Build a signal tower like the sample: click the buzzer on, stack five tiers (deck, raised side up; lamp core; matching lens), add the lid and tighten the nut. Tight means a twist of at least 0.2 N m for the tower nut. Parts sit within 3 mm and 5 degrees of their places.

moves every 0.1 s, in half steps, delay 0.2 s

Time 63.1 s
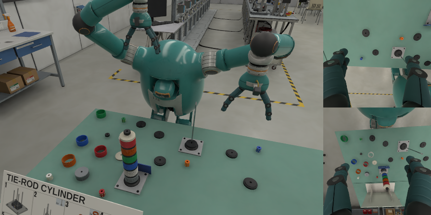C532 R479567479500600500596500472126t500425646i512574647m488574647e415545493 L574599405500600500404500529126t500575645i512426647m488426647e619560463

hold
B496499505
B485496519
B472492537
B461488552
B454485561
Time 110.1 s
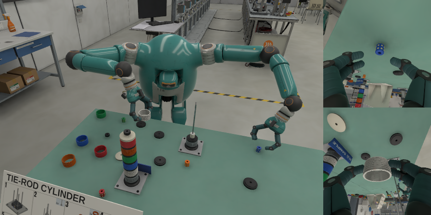C532 R487634454538591480549498587049t500466634i512530631m488533632e400588496 L620671442453586482550509414055t500537634i512464635m488465635e640587519

R602410492e593452454
R608418490
R616438490500502500500
R624458489
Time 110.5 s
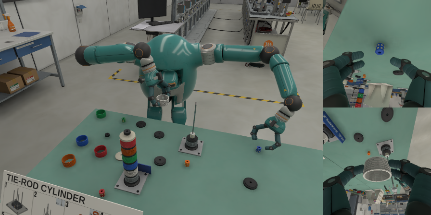C532 R509614452537591481549498587049t500466634i512530631m488533632e420577486 L620671442453586482550509414055t500537634i512464635m488465635e640587519

R618498489498500500500
R602538490
R562584493
R520620498
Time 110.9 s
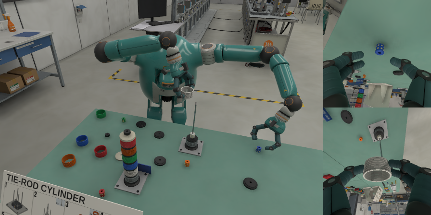C532 R531608450537591481550498587049t500466634i512530631m488533632e440574481 L620671442453586482550509414055t500537634i512464635m488465635e640587519

R498638500
R496638500500500500500
R498634500m500495499e496564492
R500624502e498558496
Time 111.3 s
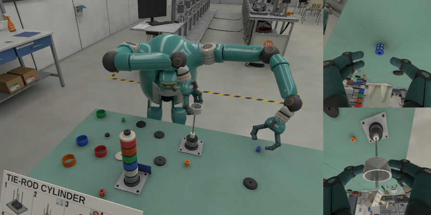C532 R539631450537591481550498587049t500466634i512530631m488533632e445585478 L620671442453586482550509414055t500537634i512464635m488465635e640587519

R500594500
R502562498
R502532498
hold
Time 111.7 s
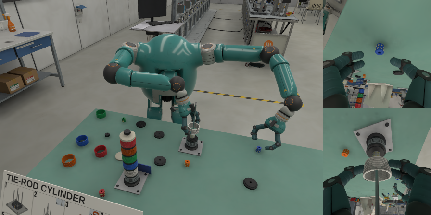C532 R539658449537591481550498587049t500466634i512530631m488533633e445599477 L620671442453586482550509414055t500537634i512464635m488465635e640587519

R500500500
hold
R498502500
R494508506
R490514510
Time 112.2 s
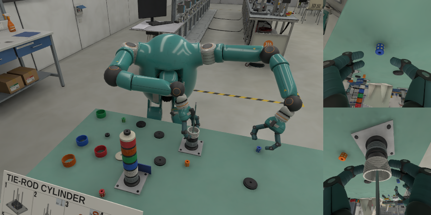C532 R540660449537591481550498587049t500466634i512530631m488533633e445600477 L620671442453586482550509414055t500537634i512464635m488465635e640587519

R492514508
R496512502
R500510500
R500506500
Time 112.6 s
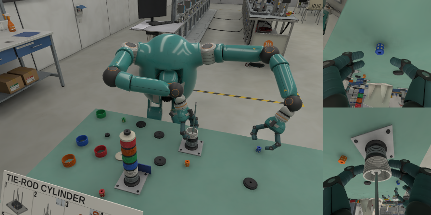C532 R538663451537591481550498587049t500466634i512530631m488533633e443602477 L620671442453586482550509414055t500537634i512464635m488465635e640587519

hold
hold
Rt500503499i500498499m500497500
R500500500t500500499i500499500m500499500
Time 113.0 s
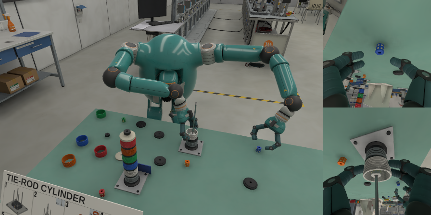C532 R538664451537591481550498587049t500466634i512530631m488533632e443602477 L620671442453586482550509414055t500537634i512464635m488465635e640587519

Rt500499502i500501500m500501502
R498496500t500497505i500503501m500503505
R486484508t500497506i500505503m500504506
R470472519t500493508i500506509m500506509
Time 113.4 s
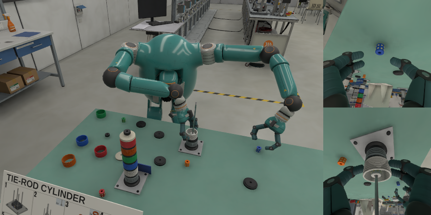C532 R538664451537591481550498587053t500464636i512531632m488535635e443602477 L620671442453586482550509414055t500537634i512464635m488465635e640587519

R439476533t500497503i500505508m500504505
R409490548502500502500i500505506
R391510554504498508500i500503503e407486526
R387528552506498512500e411488532
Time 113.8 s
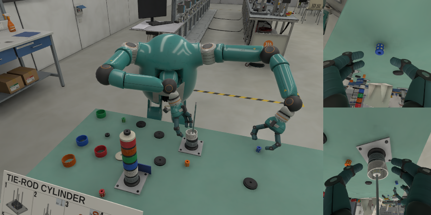C532 R525659458536591481550499587064t500459642i512539640m488541642e430599479 L620671442453586482550509414055t500537634i512464635m488465635e640587519

R391542548508500514500t500500499
R401550542508500516500t500499500
R433552529506500512500t500499500
R466546515504500508500
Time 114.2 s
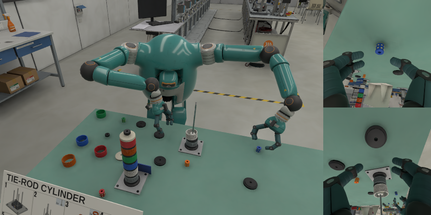C532 R502668468527595485550500587065t500459641i512541642m488541642e413598487 L620671442453586482550509414055t500537634i512464635m488465635e640587519

R488528506
hold
R500500500
hold
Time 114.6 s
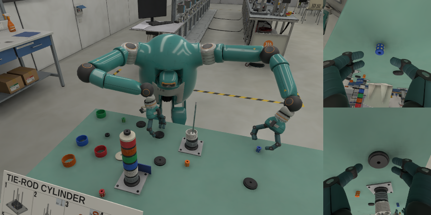C532 R497674470524596486550500587065t500458641i512541642m488541642e410601488 L620671442453586482550509414055t500537634i512464635m488465635e640587519

R500502500t500502497i500496494m500496494
R504514502t500505493i500495493m500495493
R506524506
R504528506t500507499i500496500m500496500e508510496
R500524502t500498502i500500499m500500499e504508498
R498518500t500501500i500498499m500499499
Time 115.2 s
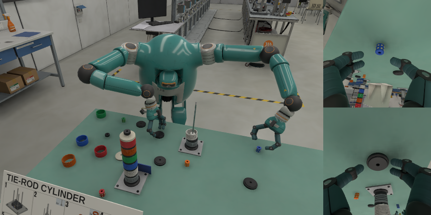C532 R498677471524596487550500587056t500463636i512536636m488536636e411603488 L620671442453586482550509414055t500537634i512464635m488465635e640587519

R498512498t500506501i500493498m500493497
Rt500510499i500492499m500492498
R498508500t500504499i500497500m500497499
Rt500499500i500500498m500500498
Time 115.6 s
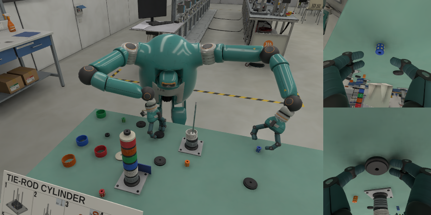C532 R498680471524596486550500587048t500467636i512532634m488531634e412604487 L620671442453586482550509414055t500537634i512464635m488465635e640587519

Rt500495501i500503499m500502498
Rt500497501i500502499m500501498
R498508502t500500501i500499499m500499499
Rt500503498i500496497m500496497
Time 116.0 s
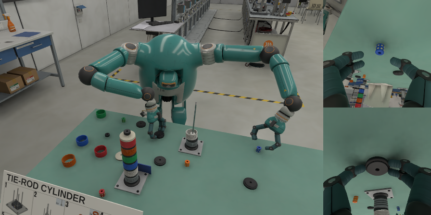C532 R498680471524596486550500587049t500466635i512532633m488532633e412605487 L620671442453586482550509414055t500537634i512464635m488465635e640587519

Rt500504497i500496497
R498504502t500505497i500495498m500495498
R500502502502500500500t500506496m500495498
hold
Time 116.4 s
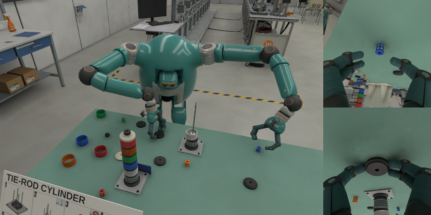C532 R498680471524596486550500587047t500466634i512529630m488531631e412605487 L620671442453586482550509414055t500537634i512464635m488465635e640587519

R500500500i500496499m500494498
Rt500506498i500495499
hold
Rt500507498i500494499m500493498
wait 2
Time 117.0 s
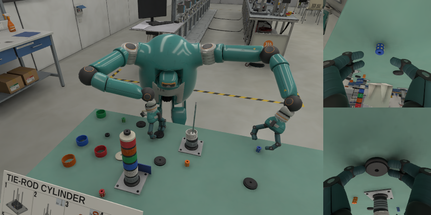C532 R498680471524596487550500587046t500466632i512529630m488530631e412605487 L620671442453586482550509414055t500537634i512464635m488465635e640587519

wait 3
R500498500
hold
hold
R500498500
hold
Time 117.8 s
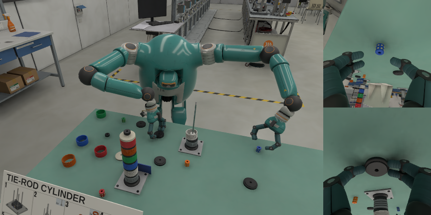C532 R498680471524596487550500587046t500466632i512529630m488530631e412605487 L620671442453586482550509414055t500537634i512464635m488465635e640587519

R500494500
R500490500
R500474500
R502452498
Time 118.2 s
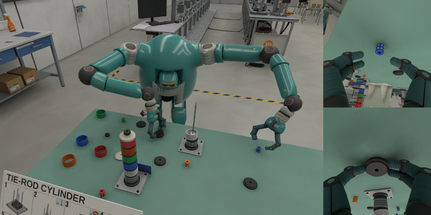C532 R498679471524596487550500587046t500466632i512528630m488530631e412604487 L620671442453586482550509414055t500537634i512464635m488465635e640587519

R514422492i500494497
R528400485e524440489
R544390477502500500500
R555386471
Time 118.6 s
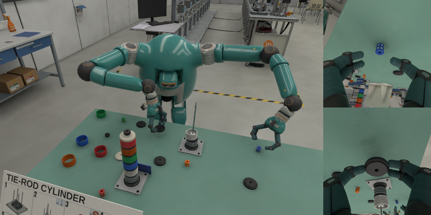C532 R500666470524596486550500587046t500466632i512528630m488530631e412599487 L620671442453586482550509414055t500537634i512464635m488465635e640587519

R559384469
R559386469
R559386469502500500500
R559386469e570444493
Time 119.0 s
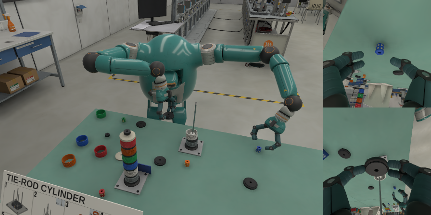C532 R511641464524596487549499587046t500466632i512528630m488530631e421586484 L620671442453586482550509414055t500537634i512464635m488465635e640587519

R559386469e572438498
R559388469
R561398469500502500500
R563412467
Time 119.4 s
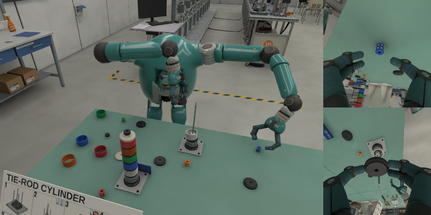C532 R524617457524596489549498587046t500466632i512528630m488530631e436574482 L620671442453586482550509414055t500537634i512464635m488465635e640587519

R557444469
R543478475
R524496485
hold
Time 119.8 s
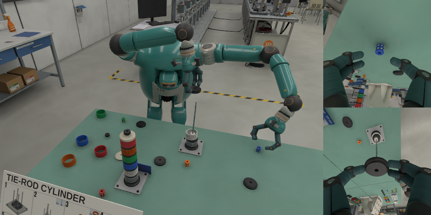C532 R538601450524597489550497587046t500466632i512528630m488530631e457566483 L620671442453586482550509414055t500537634i512464635m488465635e640587519

Rm500493498
hold
hold
hold
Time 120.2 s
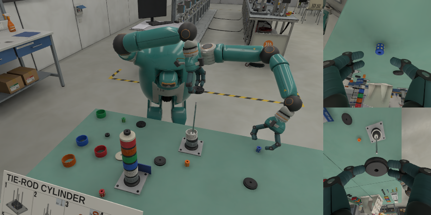C532 R539601450524597489550498587046t500466632i512528630m488530631e458566483 L620671442453586482550509414055t500537634i512464635m488465635e640587519

hold
R500524500498500502500
R502550502496500504500
R502562502496500502500
R500560502496500502500
R498546502
